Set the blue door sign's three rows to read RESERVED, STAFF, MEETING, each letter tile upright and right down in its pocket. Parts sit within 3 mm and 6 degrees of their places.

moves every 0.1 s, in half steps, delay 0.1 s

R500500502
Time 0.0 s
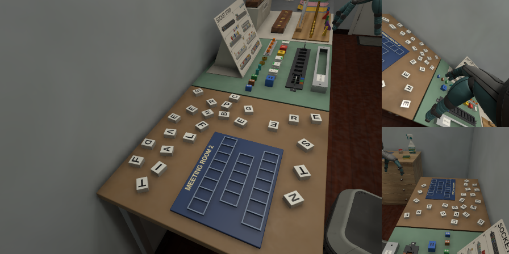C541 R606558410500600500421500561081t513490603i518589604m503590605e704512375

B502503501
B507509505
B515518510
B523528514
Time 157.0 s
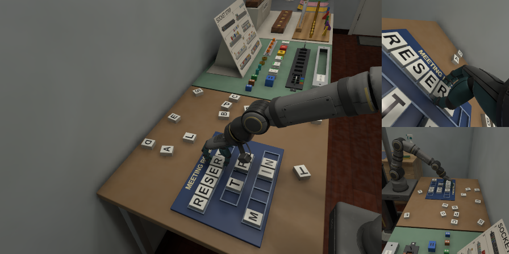C541 R510632363506600503410504543034t512516604i517562605m504563604e590548316

R505514503
R503514504
Rt503526492i500485496
Rt502520495i500488497m500494498
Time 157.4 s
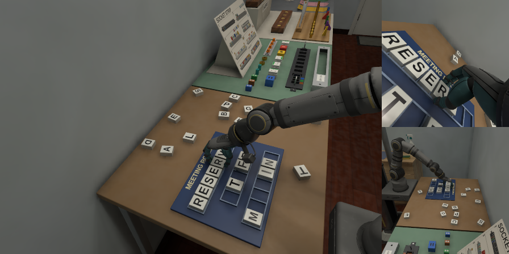C541 R510634363500600500410500543034t512516604i517562605m504563605e591548317

Rt501507499i500496499m500498499
R500506500t500499500i499500500m500501500
R500504500t500499500i500501500
R502500500t500498500i500502500m500502500
R502498502t500498500i500502500m500502500
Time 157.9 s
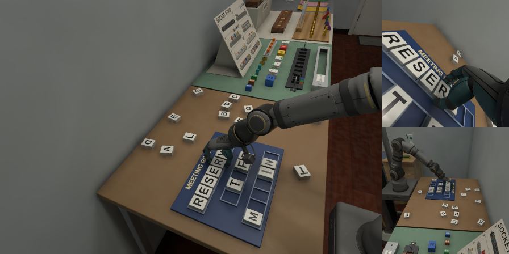C541 R510634363500600500410500543038t512514604i517564605m504565605e591548317

Rt500494500i500505500m500505500
Rt500496500m500505500
Rt501498500i500502500m500503500
Rm500499500
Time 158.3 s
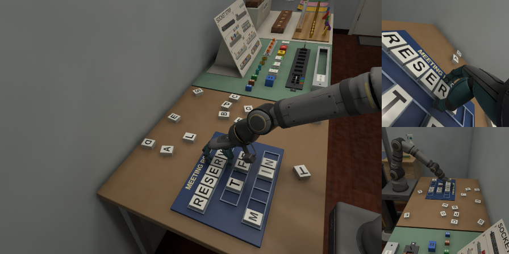C541 R511634363500600500410500543047t512510604i517569605m504570605e591548317

R500496500t501498500i500502500m500501500
R500486500
R498474500t500498500
R491462506
R478460512500496500500
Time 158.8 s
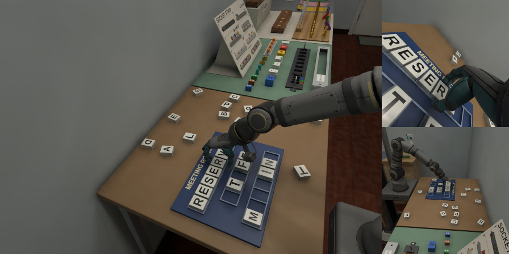C541 R510632363500600500410500543050t513508604i517571605m503571605e592547316

R447468525500488500500
R419482535500480500500
R394494547500476500500
R385500551500474502500
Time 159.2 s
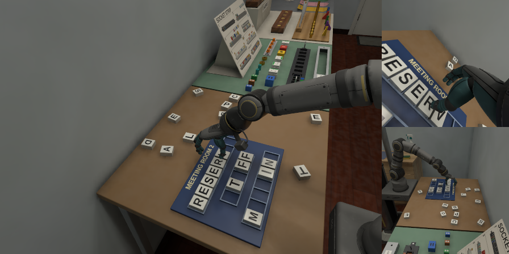C541 R503626366501600500407501537050t513508604i517571605m503571605e588549320

R381506553500474502500
R385514551500474502500
R398520545500478502500
R415522538500482502500
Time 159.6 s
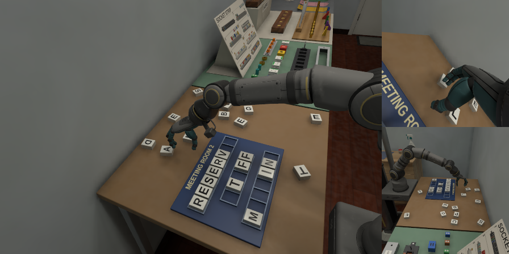C541 R482627375501600500402501522050t513508604i517571605m503571605e573562333

R443516525500488502500
R468510513500492502500
hold
R496500503
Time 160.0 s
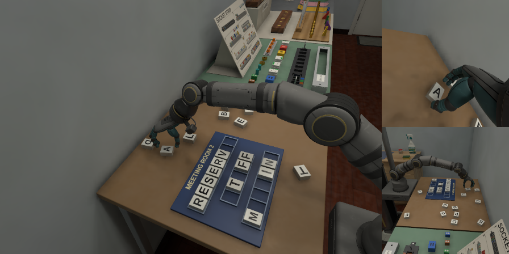C541 R470630381501600500401501513050t513508604i517571605m503571605e563577339

hold
hold
hold
R500510500
R500522500
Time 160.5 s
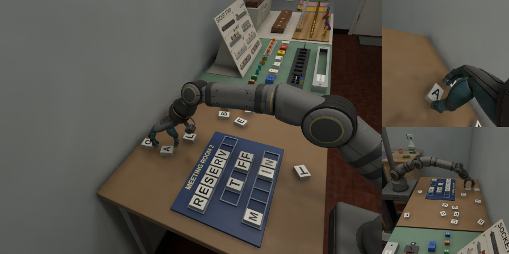C541 R470630381500600500401500513050t513508604i517571605m503571605e562577339

R500528500
R500526502t500503500i500497500m500498500
R500516502t500509500i500491500m500492500
R500508502t500512500i500488500m500488500
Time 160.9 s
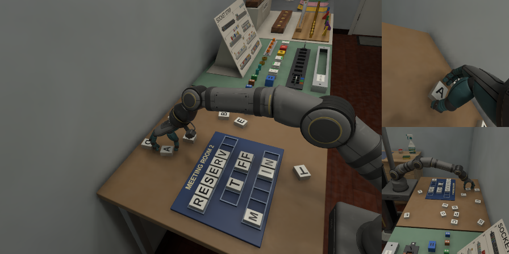C541 R470635381500600500401500513048t513509604i517569605m503570605e562578340

R500502500t500504500i500498500m500499500
Rt501515497i500492498m500498499
Rt502529492i500484496m500494498
Rt503534488i500478494m500489497
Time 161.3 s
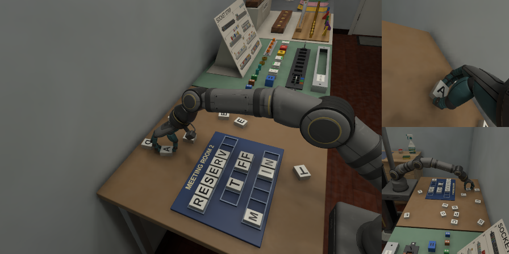C541 R470635381500600500401500513036t513516604i517564605m503565605e562579340

hold
Rt504534487i499475493m500486497
hold
R502498502
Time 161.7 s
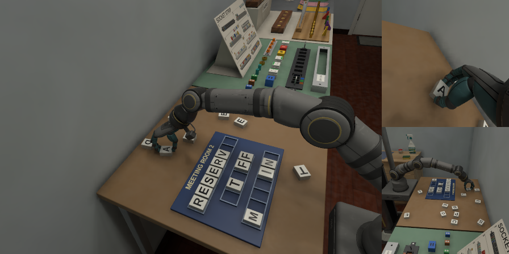C541 R469635381500600500401500513034t512517604i518563605m503564605e562578340

R502486502t504532488i499477493m501488496
R502474500t503530490i499480495m501489497
R509460494500502500500t503527491i500482495m500490497
R522456486502504498500t502525492m500491497
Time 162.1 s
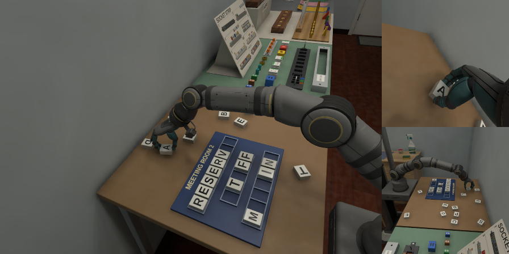C541 R470633381500600500401500513034t513517605i517563605m504563605e562578340

R552456469502510498500t502524493i500483496m500492498
R581462451503516495500t502524493i499484496
R608474438503520495500
R621484432505522493500
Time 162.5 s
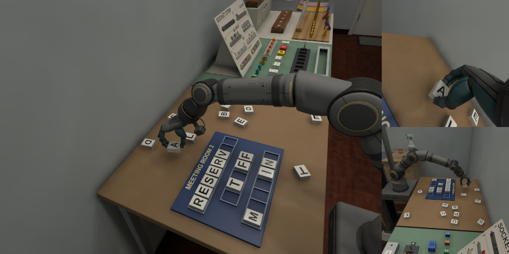C541 R480626375501600501402501519034t513516604i518563605m503563605e569566334

R624494430505522493500
R626498429503522491500t502526493i499483496m500491498
R627500431503522491500
R623502436503522491500
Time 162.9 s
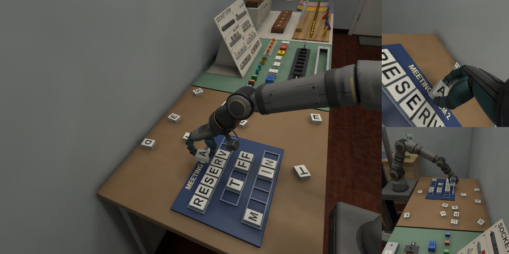C541 R502624362505600504406503533034t513516604i517563605m503563605e586550319

R611508444503520493500
R592518455501516494500
R560524470499512494500
R534524482
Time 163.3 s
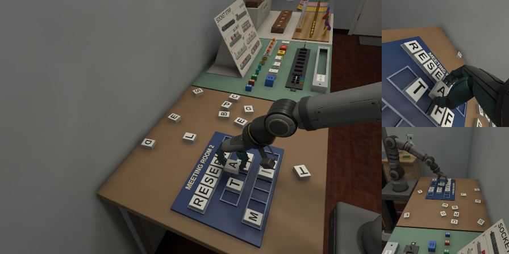C541 R521626353509600505410506544034t513516605i517563605m503563605e601545306

R513520492
R504514497
R500508500
hold
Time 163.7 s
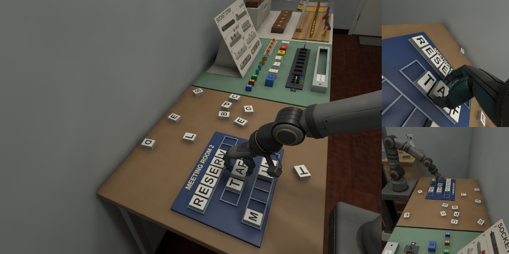C541 R524630351510599504411507545034t513516605i517563605m503563605e604544305

hold
R500500502
hold
R500502502
R498506502502496500500
R498512502502494500500
R494512501
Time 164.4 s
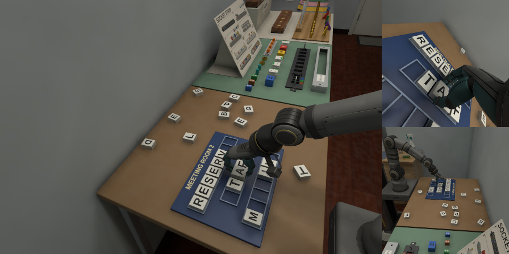C541 R524630351510599505411507545034t513516605i517563605m503563605e603544305

R492510499
R494506499495498507500t501525493
R500506502492500515500
R505510503493500517500
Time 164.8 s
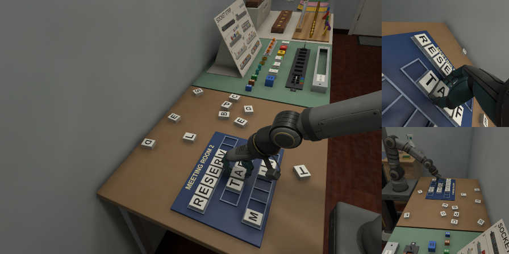C541 R523632351510599505410507543034t512516605i517562605m503563605e602545306

R505514505494500513500i501485497m501493498
R505514505495500509500
R503514504
hold
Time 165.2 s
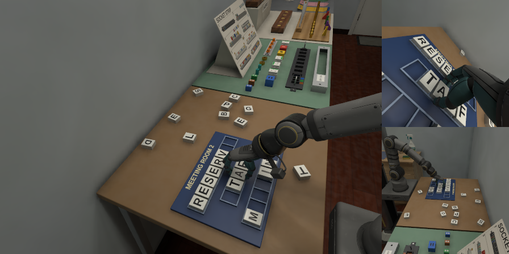C541 R524633351501600501409500542034t512516605i518562605m503563605e603544306

R500510502
R500510502500500498500
Rt503527492i499483496m500492498
hold
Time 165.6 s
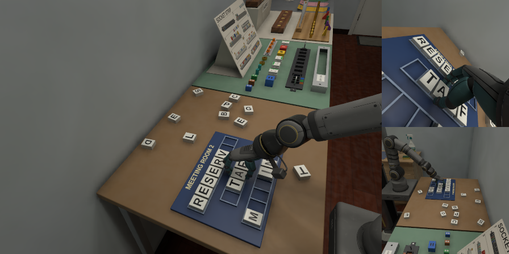C541 R524634352499600500410499543034t512516605i518562605m504563605e603544306

hold
R500504502t502521495i499487497m500493498
R500500502t500507499i500495499m500498499
Rt500499500i500501500m500501500
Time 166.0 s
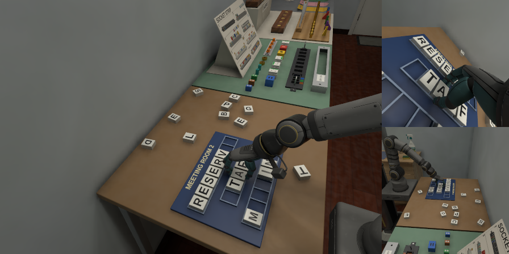C541 R524633352500600500409500542034t513516605i518562605m504563605e603544306

Rt500499500i500501500m500501500
Rt500498500i500502500m500502500
Rt500498500i500502500m500502500
Rt500495500i500504500m500505500
Rt500496500m500503500
R498496502t500498500i500502500m500501500
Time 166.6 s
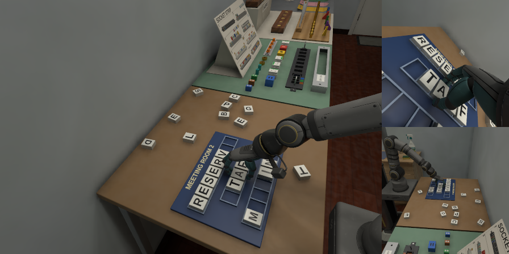C541 R524634352500600500410500543042t513512605i518566605m504567605e603545306

R498488502
R500478502t500501500
R500472500
R500474500
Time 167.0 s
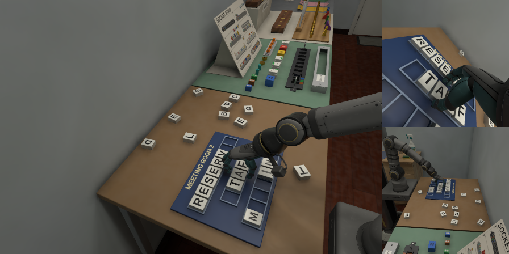C541 R524632352500600500410500543046t512510605i518568605m504568605e604544305

R500480500
R498488500
hold
hold
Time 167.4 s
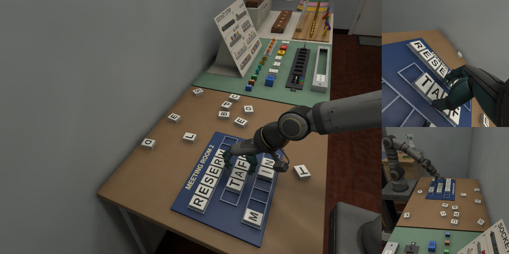C541 R524628352500600500410500543045t513510605i518568605m504568605e606544304

R500500502
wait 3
Rt500497500i499504500m500495499
Rt500491501i498511501m500482490
Rt500484500i496516500m501472474
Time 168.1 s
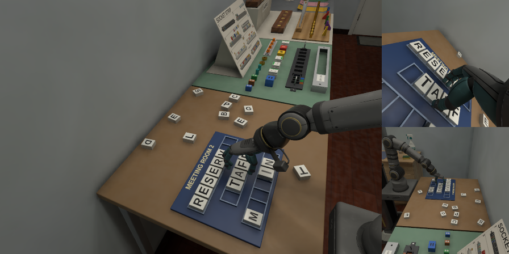C541 R524628352500600500410500543046t512509605i517570606m504565604e606544304

Rt500482498i496515498m501475463
Ri497510498m502487469
Rm501496483
Rm500499494
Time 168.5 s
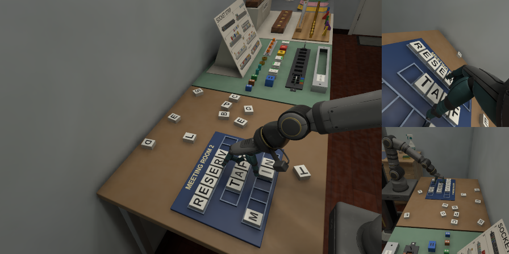C541 R524628352500600500410500543058t512491604i513587605m505537566e606544304

Rm500500498
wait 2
R491492507498506502500
R476486516492516503500t500508501i499492501
R445486533483536511500t500513501i499487501
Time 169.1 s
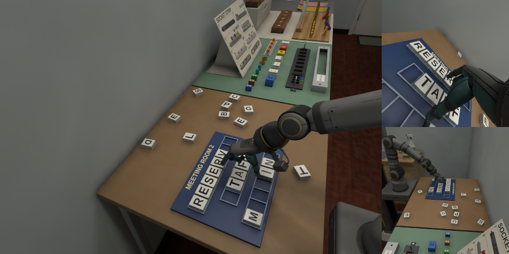C541 R524628352500600500410500543061t512490603i513589604m505537563e606544304

R415492552476554516500t500516501i500484501
R391498564473570522500t500513500i500486500
R382502571472576529500t500505500i500495500
R376502572475580534500t501517499i501484499m500500498
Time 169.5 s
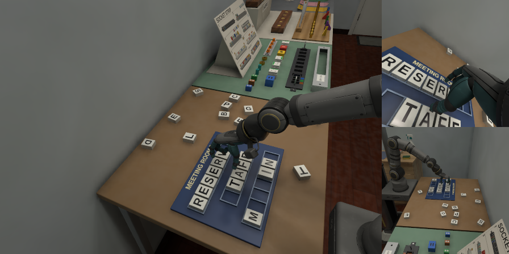C541 R511626359491599489426500567037t512505604i513572605m505537563e596546311

R376502572480582538500t500504500i500497500m500500499e388542512
R376502570484582541500t501512499i501488499m500500499e378554487
R377504568490582542500t500497500i500505500m500500501
R377508568497582543500
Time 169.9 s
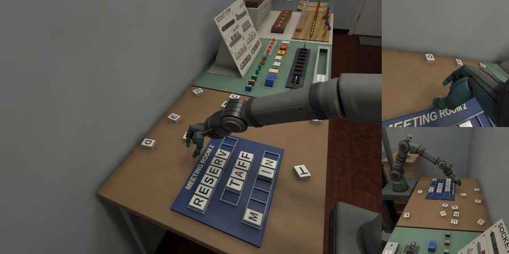C541 R488626372464592486467501594022t513515604i513562605m505537561e577553315

R381512564501578542500
R391516554506570538500
R410518543507556531500
R437516526505538521500
